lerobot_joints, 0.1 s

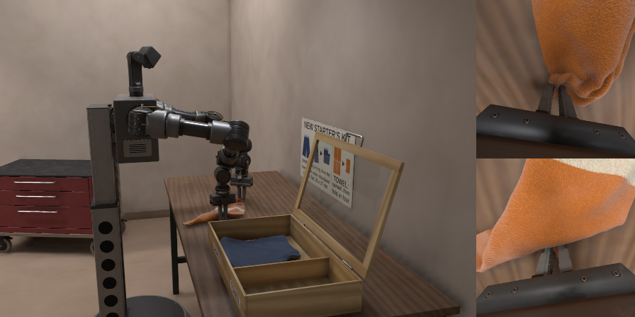R joints 84 17 -126 109 -55 -16 -103, 411 -152 15, 0 1 -100, 98 20 0, 12. L joints 79 8 -113 68 -64 -1 29, 562 117 16, 0 0 -100, -84 54 0, 13. Torso joints 803. Base. Camera 76 -2017 717, 21 95 -22, 98 -21 -1
{"right_j1.pos": 84.5, "right_j2.pos": 16.6, "right_j3.pos": -126.3, "right_j4.pos": 108.6, "right_j5.pos": -54.7, "right_j6.pos": -16.4, "right_j7.pos": -102.9, "right_grip.pos": 11, "left_j1.pos": 79.2, "left_j2.pos": 8.3, "left_j3.pos": -112.6, "left_j4.pos": 68.2, "left_j5.pos": -63.7, "left_j6.pos": -1.5, "left_j7.pos": 29.1, "left_grip.pos": 12, "t1.pos": 802.5, "forward.pos": 0.0, "left.pos": 0.0, "turn_left.pos": 0.0}

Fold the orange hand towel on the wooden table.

{"right_j1.pos": 84.2, "right_j2.pos": 16.6, "right_j3.pos": -126.4, "right_j4.pos": 108.1, "right_j5.pos": -54.5, "right_j6.pos": -16.1, "right_j7.pos": -103.4, "right_grip.pos": 5, "left_j1.pos": 78.8, "left_j2.pos": 8.3, "left_j3.pos": -112.8, "left_j4.pos": 67.6, "left_j5.pos": -63.4, "left_j6.pos": -1.1, "left_j7.pos": 28.6, "left_grip.pos": 6, "t1.pos": 802.0, "forward.pos": 0.0, "left.pos": 0.0, "turn_left.pos": 0.0}
